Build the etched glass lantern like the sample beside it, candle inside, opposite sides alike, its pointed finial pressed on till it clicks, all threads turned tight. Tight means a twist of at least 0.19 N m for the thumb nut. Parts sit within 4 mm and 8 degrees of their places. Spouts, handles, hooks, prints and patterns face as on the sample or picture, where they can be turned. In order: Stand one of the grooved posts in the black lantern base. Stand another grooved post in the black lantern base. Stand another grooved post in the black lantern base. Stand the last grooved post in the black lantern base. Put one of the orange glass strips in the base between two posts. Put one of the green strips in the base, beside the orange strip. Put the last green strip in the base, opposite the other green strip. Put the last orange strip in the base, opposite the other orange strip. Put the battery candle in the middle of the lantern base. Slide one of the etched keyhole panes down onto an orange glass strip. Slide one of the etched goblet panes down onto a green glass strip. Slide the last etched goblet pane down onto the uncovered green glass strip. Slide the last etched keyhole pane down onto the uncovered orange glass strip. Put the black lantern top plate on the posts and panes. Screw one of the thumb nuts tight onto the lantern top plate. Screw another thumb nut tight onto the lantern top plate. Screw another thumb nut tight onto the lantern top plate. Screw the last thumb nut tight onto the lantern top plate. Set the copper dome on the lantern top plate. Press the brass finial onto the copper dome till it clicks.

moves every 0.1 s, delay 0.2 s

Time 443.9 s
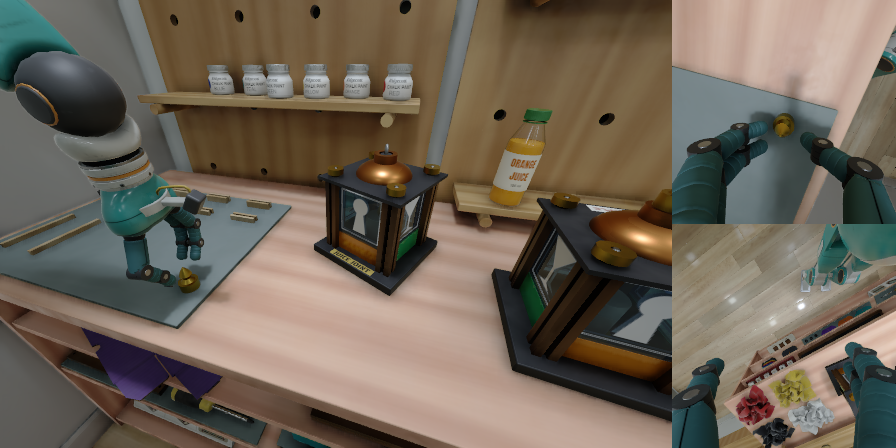C532 R586485199500600500430500571126t500425646i512574647m488574647e587440126 L439567325501599513490513401034t500526646i512475646m488475646e391452316 E545532

L500506500
L500502500
hold
Lt500496500i500503500m500504500
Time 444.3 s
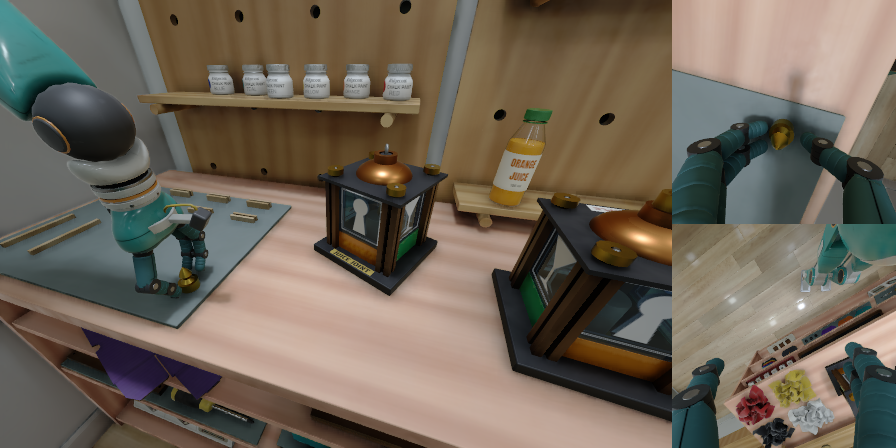C532 R586485198500600500430500571126t500425646i512574647m488574647e587440126 L439571325501599514490514402034t500526646i512475646m488475646e392455318 E545532

Lt500495500i500504500m500505500
Lt500495500m500505500
Lt500495500i500504500m500505500
Lt500495500i500504500m500505500
Lt500495500i500504500m500505500
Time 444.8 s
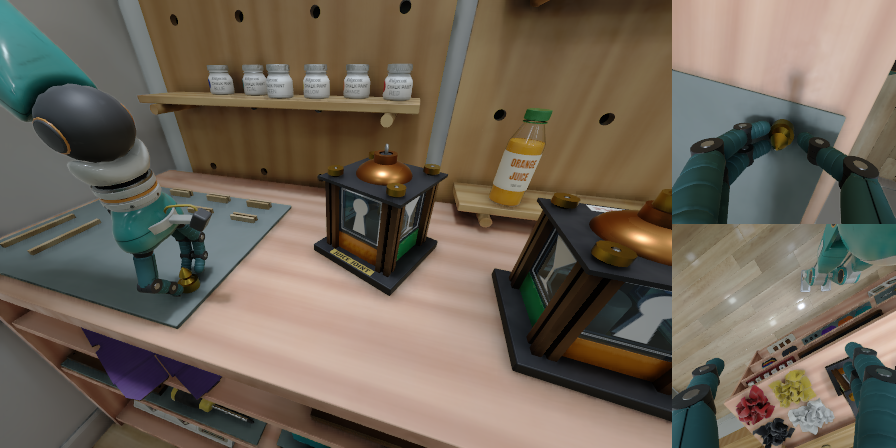C532 R586485199500600500430500571126t500425646i512574647m488574647e587440126 L439571325501599514490514402026t500522646i512478646m488479646e392455318 E545532

Lt500495500i500504500m500505500
Lt500495500i500504500m500505500
Lt500499500i500504501m500501500
Li500504501
